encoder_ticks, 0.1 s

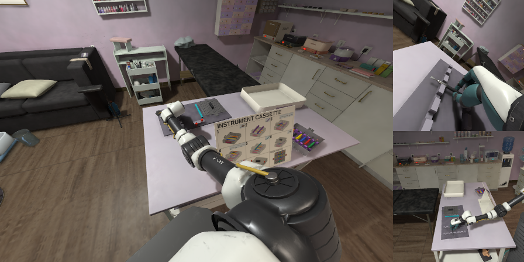R joints 50 11 39 -8 -36 19, 721 -389 30, 26 -9 -96, 91 -32 27, 0, tips 15 36 124, 16 56 125, 6 43 72, -10 40 63, -21 39 58. Torso joints 362. Base. Head -40 45. Camera 69 -56 624, 52 -45 -73, -64 -77 2
2612,2170,2495,1958,1636,2261,0,15,36,124,16,56,125,6,43,72,-10,40,63,-21,39,58,362,0,0,2048,1592,2561

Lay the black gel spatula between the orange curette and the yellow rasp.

2604,2172,2546,1968,1594,2250,0,16,43,122,17,49,123,6,43,69,-10,40,61,-20,39,56,362,0,0,2048,1592,2561
